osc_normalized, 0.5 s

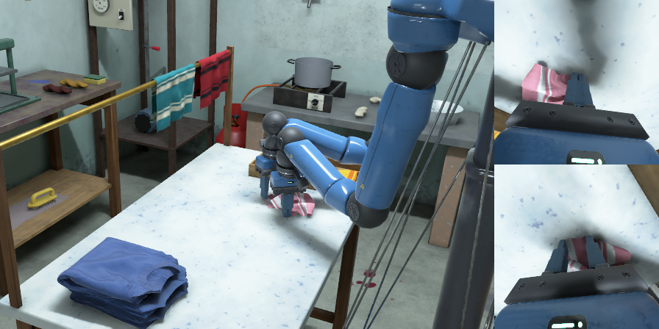R 470 -91 19, -2 1 -100, -62 -78 0, 36. L 389 -8 14, -2 -4 -100, 83 55 -3, 1. Base. Camera -29 1349 759, 35 -85 -39, -92 -39 5

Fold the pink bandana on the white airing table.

[0.000, 0.001, -0.049, 0.000, 0.000, 0.000, 0.34, 0.000, 0.000, 0.000, 0.000, 0.000, 0.000, 0.99, 0.000, 0.000, 0.000]
